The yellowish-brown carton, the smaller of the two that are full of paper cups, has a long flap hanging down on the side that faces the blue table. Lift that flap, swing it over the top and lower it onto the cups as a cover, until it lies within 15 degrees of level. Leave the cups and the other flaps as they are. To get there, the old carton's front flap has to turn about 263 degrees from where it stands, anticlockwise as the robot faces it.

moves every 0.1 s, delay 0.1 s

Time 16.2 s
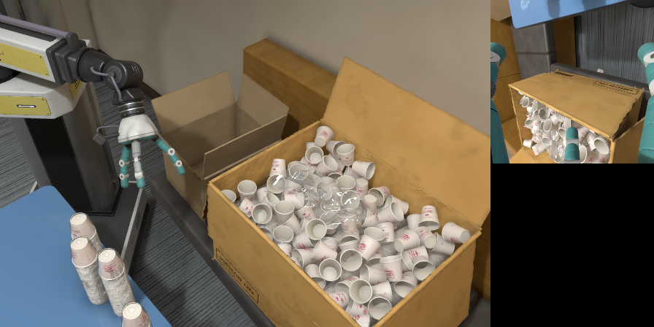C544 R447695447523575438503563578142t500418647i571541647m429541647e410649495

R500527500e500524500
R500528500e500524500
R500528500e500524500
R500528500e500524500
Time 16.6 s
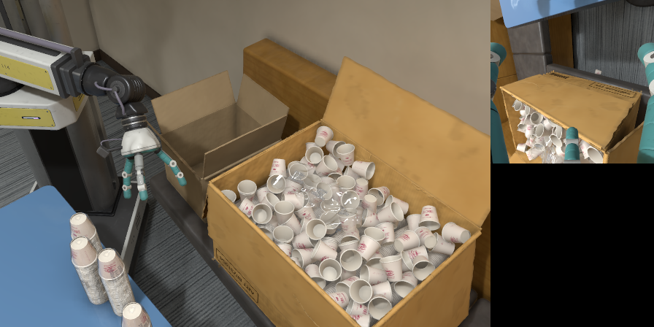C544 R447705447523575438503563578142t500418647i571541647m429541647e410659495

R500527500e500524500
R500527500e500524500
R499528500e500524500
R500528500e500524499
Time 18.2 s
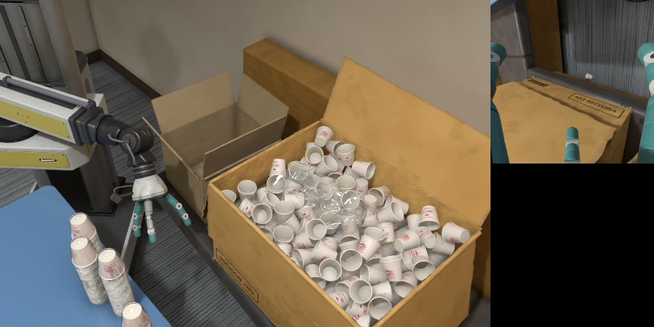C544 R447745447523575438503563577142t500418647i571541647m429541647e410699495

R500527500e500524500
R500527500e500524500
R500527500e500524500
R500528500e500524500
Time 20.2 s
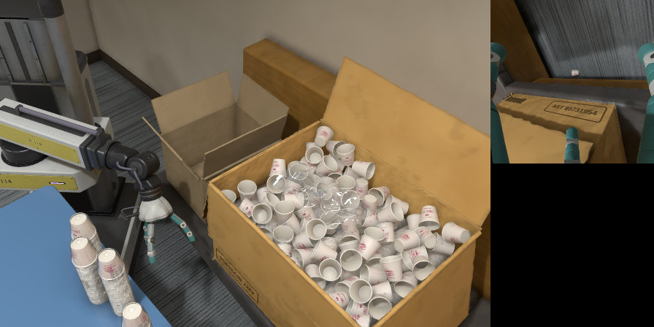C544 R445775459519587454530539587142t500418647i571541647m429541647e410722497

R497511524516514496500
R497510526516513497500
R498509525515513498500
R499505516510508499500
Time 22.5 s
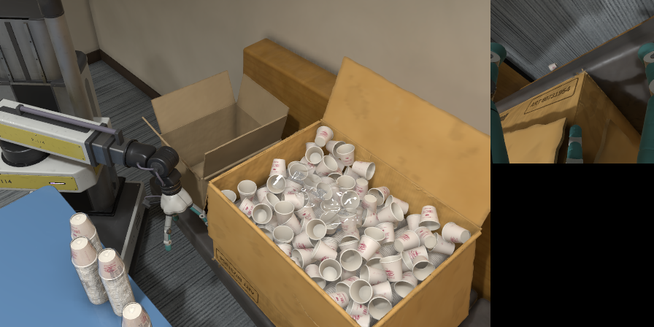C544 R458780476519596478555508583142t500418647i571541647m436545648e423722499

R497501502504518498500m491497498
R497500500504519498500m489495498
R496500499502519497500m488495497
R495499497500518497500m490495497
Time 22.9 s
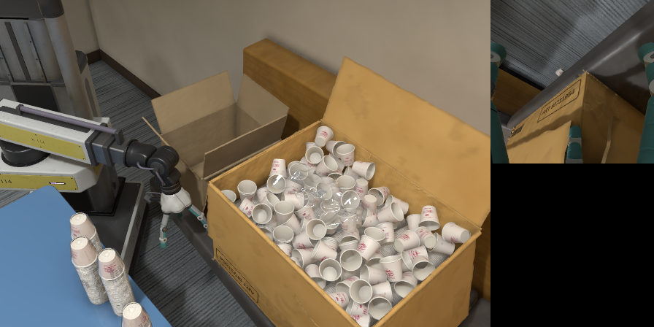C544 R457781477517596479573502569142t500418647i571541647m429543647e423722499

R490497489497515497500
R486496481494512498500
R482494474491510498500m498498500
R483493472490508498500m500498500
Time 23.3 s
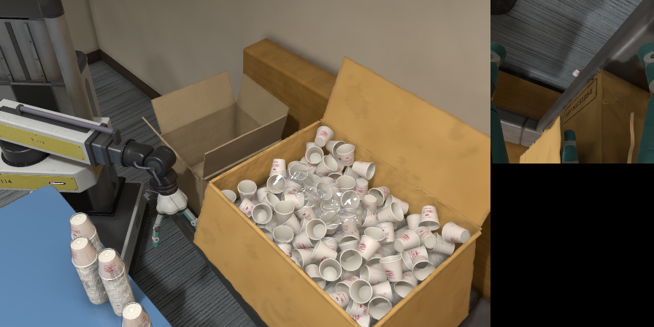C544 R453780472516594471584503553142t500418647i571541647m423539645e418722499

R489495480m501498501
R496498492497502499500m502498501
Rm502499501
hold
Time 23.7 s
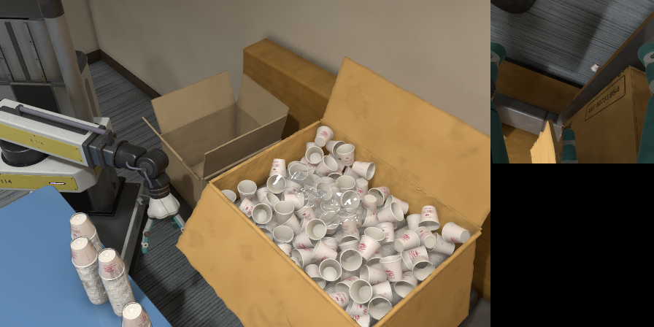C544 R449778466516591463587505549142t500418647i571541647m425537646e416722498

Rm502501500
R500499500
R500496500m502502500e501496499
R500491500m501503500e501491499
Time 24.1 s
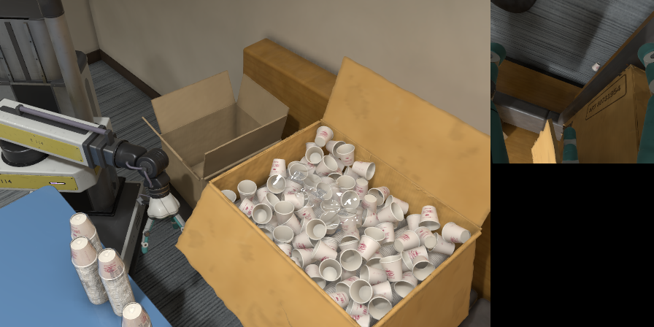C544 R449777466516591462588505548142t500418647i571541647m428538646e416721498

R500486500m501503500e501485499
R500480500m500503500e500481499
R500476500e500477500
R500471500e499476501
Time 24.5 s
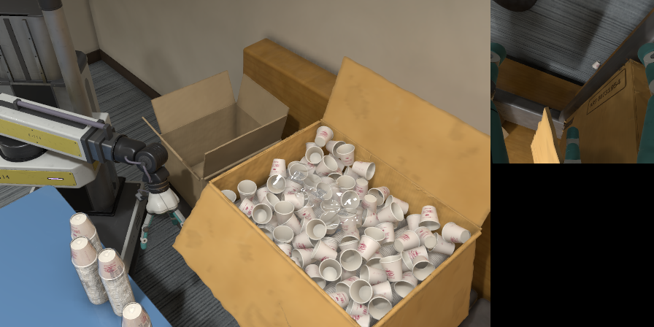C544 R449770466516591462587505548142t500418647i571541647m430542647e416714498

R500470499e499476502
R500470500e499476502
R500470500m498499499e500476501
R500471500502500501500e500476500
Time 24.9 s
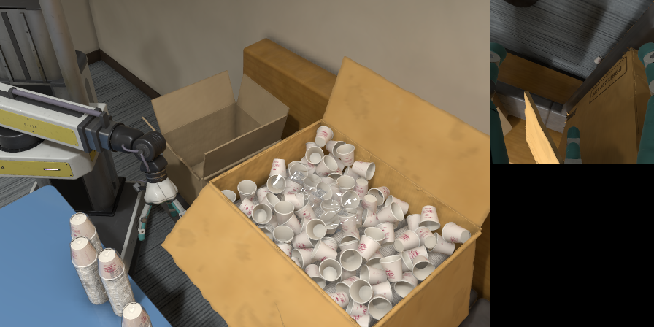C544 R449761466516591461588505548142t500418647i571541647m431542647e415706499

R500472499m497499499e500476499
R500472499e500476499
R500472500m496500499e500476500
R500470500e499476501
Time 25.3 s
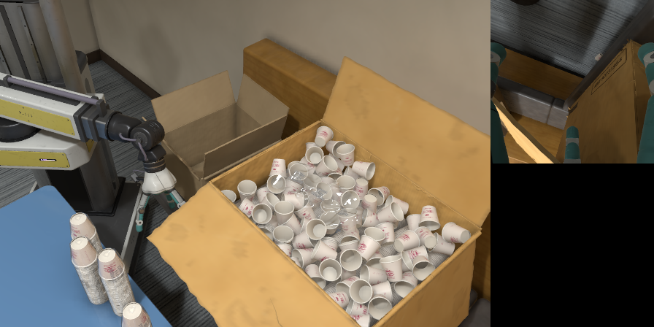C544 R449751465516591461587505548142t500418647i571541647m430541647e416696499

R500470500m496501498e500476501
R500471500m497501498e500476500
R501471500e500476500
R501471500e500476500
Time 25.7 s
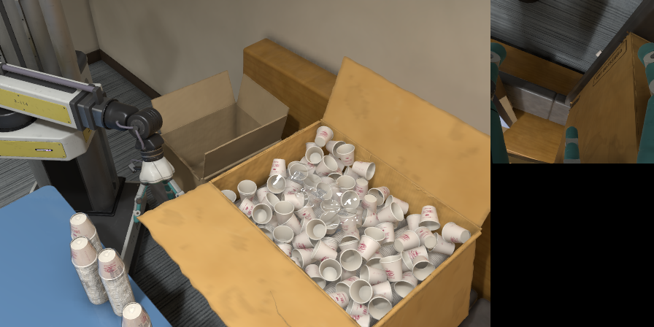C544 R449741466516591461587505548142t500418647i571541647m430540647e415686499

R500471499e500476499
R500472499m496501498e500476499
R500471499e500476500
R500472500e500476499
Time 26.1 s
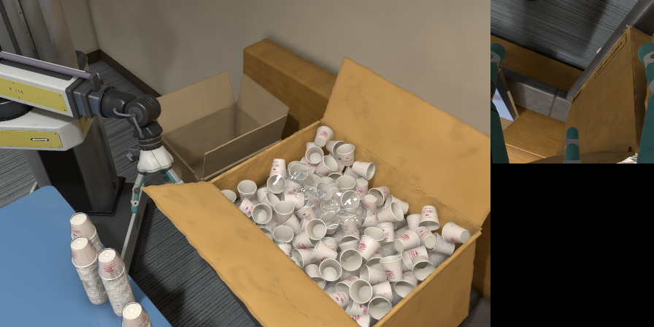C544 R449729466516591461587506548142t500418647i571541647m429541646e416674499

R500472500e500476500
R500472500e500476499
R500474500e501476499
R500478500m498500500e501477497
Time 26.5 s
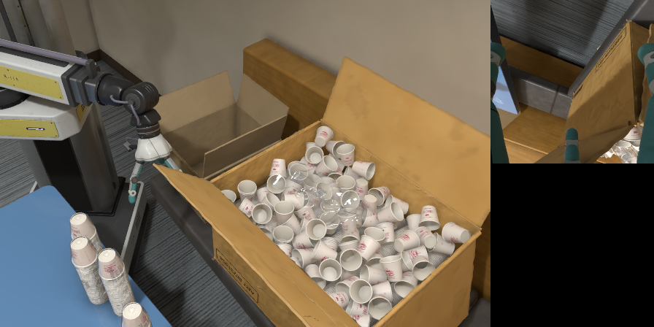C544 R449721466516591461587505548142t500418647i571541647m428541646e416666499

R500484500m499500500e501483497
R500491499e501490498
Rm500501500
Rm500501500
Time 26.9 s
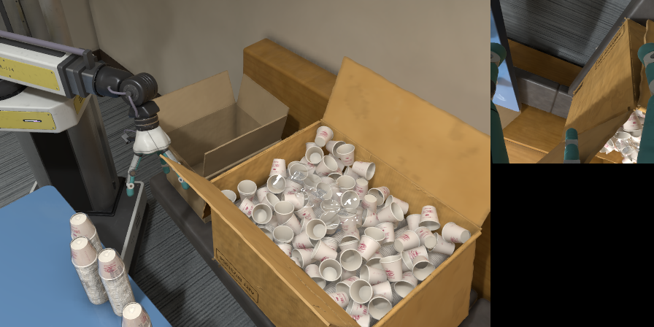C544 R449715465515591462587505548142t500418647i571541647m427541646e416659498

Rm500501500
Rm501500500
hold
Rm501500500
R504497498497498500500
R509493496492495501500
R516489493487493502500
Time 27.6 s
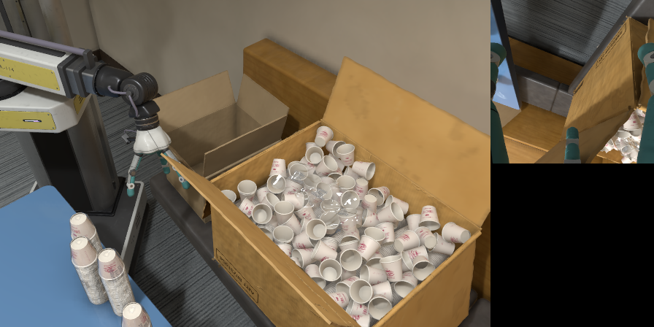C544 R450714465516590460587506550142t500418647i571541647m430541647e416659498

R522485492484491502500
R526483493483490501500
R529481495483489501500
R532480497483489502500
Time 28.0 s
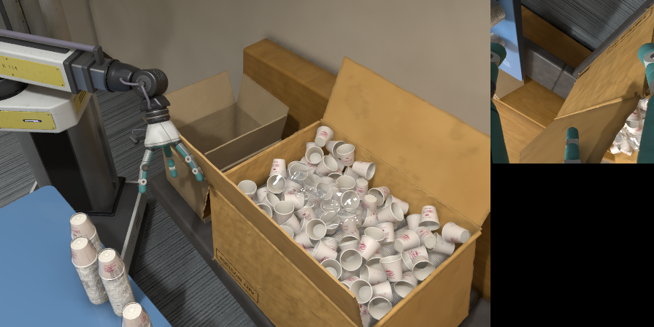C544 R459708462520580444580520557142t500418647i571541647m429541647e421659503

R535480499483490502500
R537481500485491503500
R540482501486492503500
R543483502487492504500m499500499
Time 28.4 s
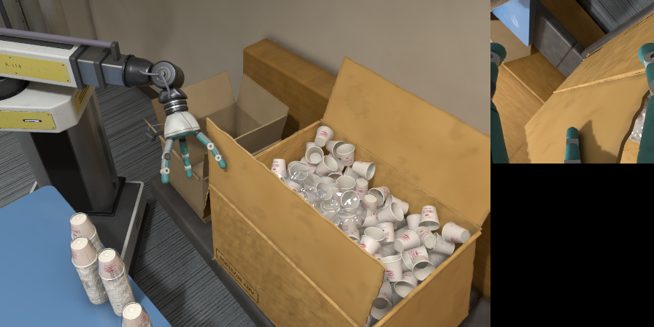C544 R475699461527566430569538561142t500418647i571541647m429541647e434659509

R546485503488493504500
R549488506490494504500
R552490509492494504500
R550494509495496505500
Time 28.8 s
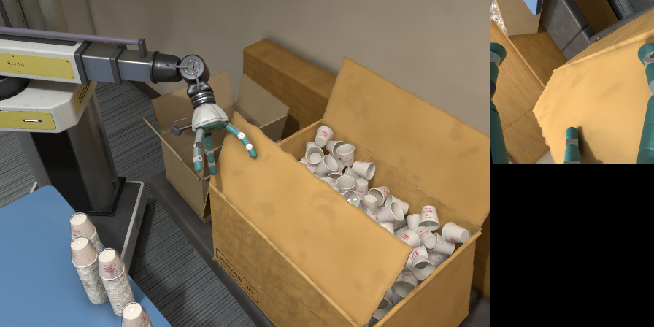C544 R495694463530557424561550561142t500418647i571541647m429540646e451659514

R544498505497498506500m499501500
R538503503500500506500
R533507502503501505500
R530511503506502505500m501500501
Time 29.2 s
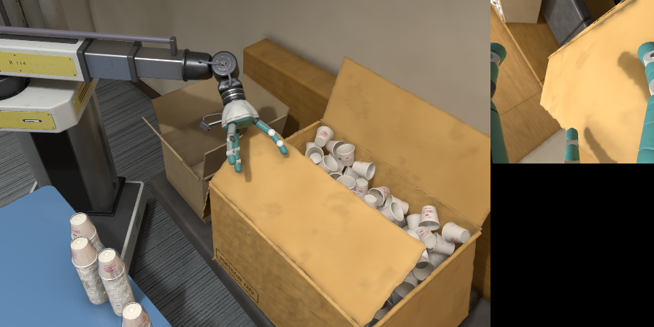C544 R509694464526558423556556561142t500418647i571540647m428541646e466659515

R526514504508502505500
R523515507509503504500i500502500
R520516510510503503500
R519516513511502502500i500501500
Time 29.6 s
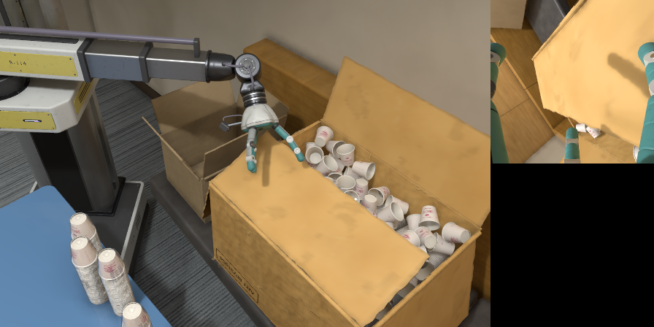C544 R519700466520567429555553565142t500418647i571541647m429541647e481659513

R517515515511501501500
R514513516510501501500
R512510515508501501500
R508506510505500500500
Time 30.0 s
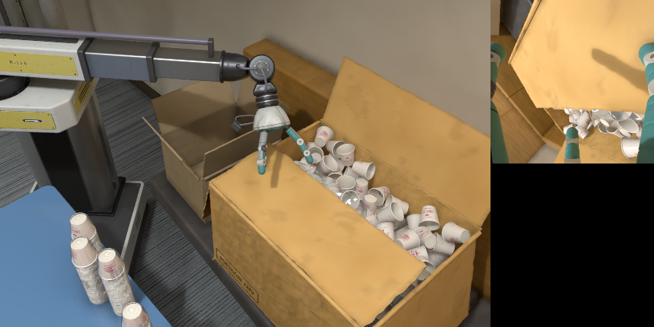C544 R526706473517577438556544570142t500418647i571541647m429541647e489659513

hold
R500501500501500500500
hold
hold
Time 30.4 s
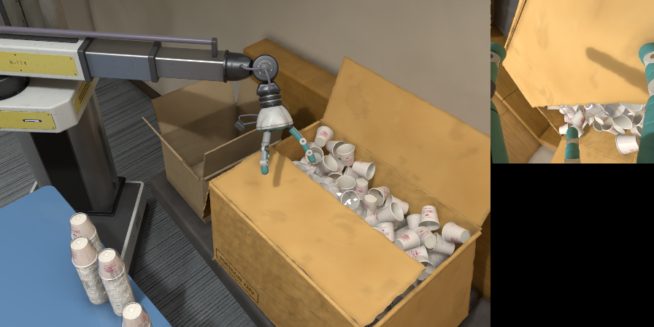C544 R527708474517579441556542572142t500418647i571541647m429541647e492659513

R492490491493500498500
R483480482486500496500
R473475480483500495500
R468475483485500495500
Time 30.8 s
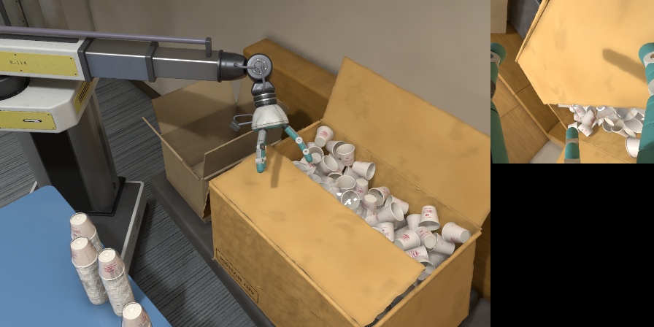C544 R522701469520569430557549565142t500418647i571541647m429541647e484659514

R464478488487500496500
R461480491488500497500
R459483494490500497500
R458485496492500497500
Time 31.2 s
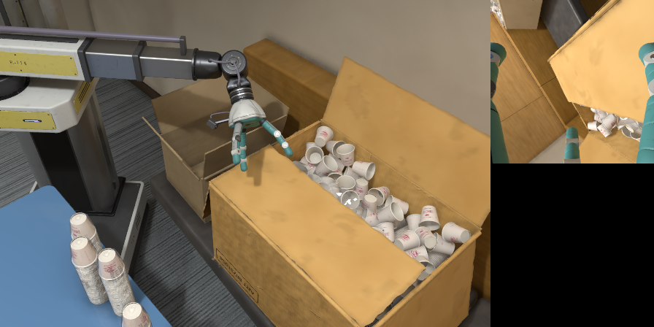C544 R509694465523557421560556557142t500418647i571541647m429541647e472659516

R457487498493500498500
R457489500494500499500
R456492501496500499500
R458495502497500499500
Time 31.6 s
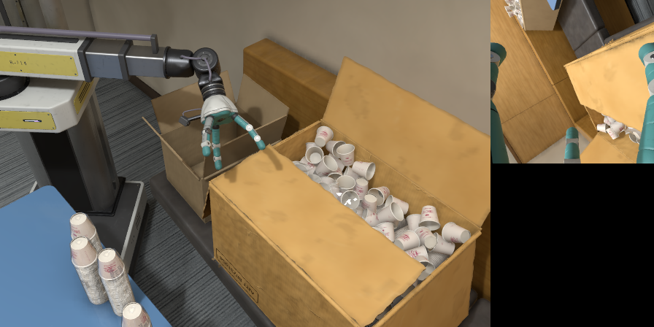C544 R489689464525548416561560552142t500418647i571541647m429541647e449659519

R473497502
R489499501
R500500500
hold
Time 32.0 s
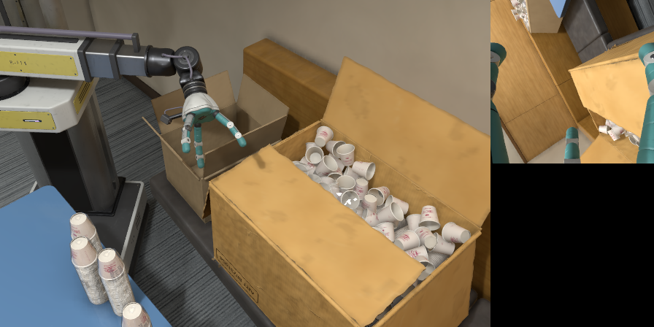C544 R482688465525547415561560551142t500418647i571541647m429541647e442659519

hold
hold
hold
hold
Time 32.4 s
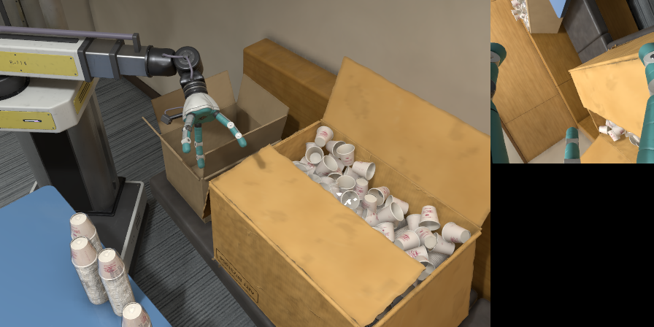C544 R482688465525547415561560551142t500418647i571541647m429541647e442659519

hold
hold
hold
hold
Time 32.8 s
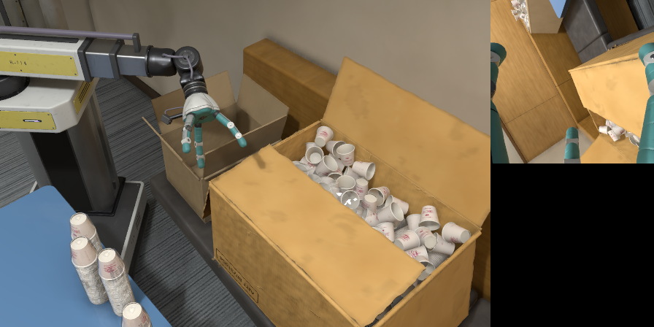C544 R482688465525547415561560551142t500418647i571541647m429541647e442659520

done
